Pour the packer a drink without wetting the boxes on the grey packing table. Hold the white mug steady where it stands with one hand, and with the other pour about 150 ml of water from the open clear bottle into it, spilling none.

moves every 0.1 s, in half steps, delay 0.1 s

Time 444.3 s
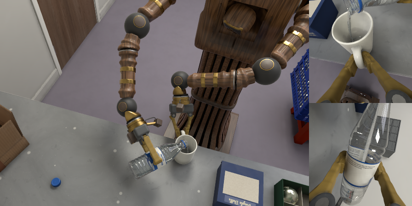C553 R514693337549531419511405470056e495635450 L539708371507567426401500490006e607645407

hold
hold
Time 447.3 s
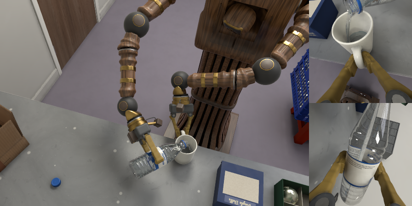C553 R514691337549531419517405474056e494634450 L539708371507567426401500490006e607645407

R505496509498500501500
hold
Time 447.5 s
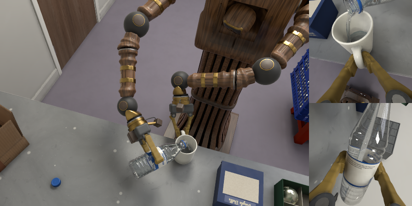C553 R514691337549531419518405474056e494634450 L539708371507567426401500490006e607645407

R505496509498500501500
hold
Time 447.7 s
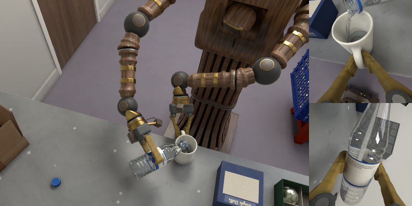C553 R514691336549531418518405475056e494634450 L539708371507567426401500490006e607645407

R505494512
R505494512500500503500
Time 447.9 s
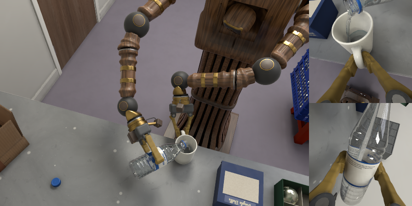C553 R514691336549531418518405475056e494634450 L539708371507567426401500490006e607645407

hold
R503496510
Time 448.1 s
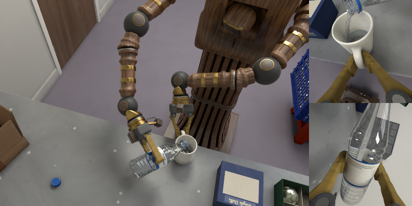C553 R515691337549531419519405475056e494634450 L539708371507567426401500490006e607645407

R503496510498500501500
hold
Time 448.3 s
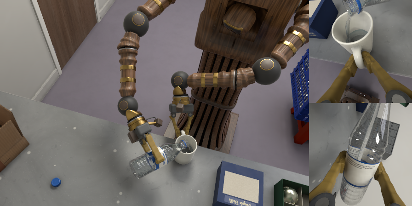C553 R514691337549531419520405475056e494633450 L539708371507567426401500490006e607645407

R503496510498500501500
R503496510
